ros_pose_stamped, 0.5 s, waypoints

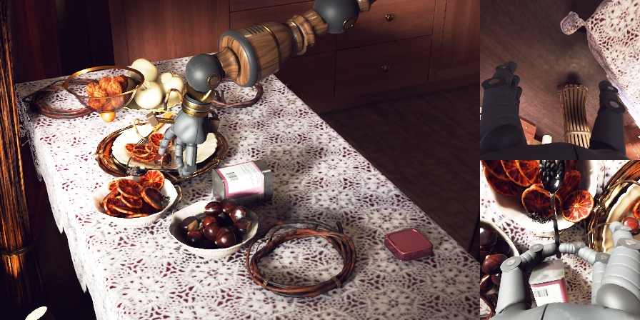R 606 -688 83, 10 -24 -97, -76 -65 8, 1, tips 0 -12 130, 23 82 143, 0 6 130, -23 91 139. L 699 236 194, 0 0 -100, 0 -100 0, 126, tips 0 76 145, 23 -74 147, 0 -74 147, -23 -74 147. Camera 1909 55 931, -79 -37 -48, -41 91 -2
right_pose: {position: {x: 0.6063, y: -0.6876, z: 0.0831}, orientation: {x: 0.903, y: -0.409, z: 0.096, w: 0.090}}
right_gripper: {position: 0.0007}
right_thumb: {thumb_x: 0.0000, thumb_y: -0.0122, thumb_z: 0.1296}
right_index: {index_x: 0.0230, index_y: 0.0820, index_z: 0.1429}
right_middle: {middle_x: 0.0000, middle_y: 0.0062, middle_z: 0.1303}
right_ring: {ring_x: -0.0230, ring_y: 0.0912, ring_z: 0.1385}
left_pose: {position: {x: 0.6988, y: 0.2365, z: 0.1941}, orientation: {x: -1.000, y: 0.000, z: 0.000, w: 0.000}}
left_gripper: {position: 0.1261}
left_thumb: {thumb_x: 0.0000, thumb_y: 0.0758, thumb_z: 0.1449}
left_index: {index_x: 0.0230, index_y: -0.0741, index_z: 0.1465}
left_middle: {middle_x: 0.0000, middle_y: -0.0741, middle_z: 0.1465}
left_ring: {ring_x: -0.0230, ring_y: -0.0741, ring_z: 0.1465}

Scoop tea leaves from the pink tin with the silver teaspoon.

right_pose: {position: {x: 0.5892, y: -0.7085, z: 0.0893}, orientation: {x: 0.939, y: -0.270, z: 0.042, w: 0.208}}
right_gripper: {position: 0.0000}
right_thumb: {thumb_x: 0.0000, thumb_y: -0.0081, thumb_z: 0.1266}
right_index: {index_x: 0.0230, index_y: 0.0827, index_z: 0.1429}
right_middle: {middle_x: 0.0000, middle_y: 0.0019, middle_z: 0.1282}
right_ring: {ring_x: -0.0230, ring_y: 0.0911, ring_z: 0.1389}
left_pose: {position: {x: 0.6990, y: 0.2368, z: 0.1940}, orientation: {x: -1.000, y: 0.000, z: 0.000, w: 0.000}}
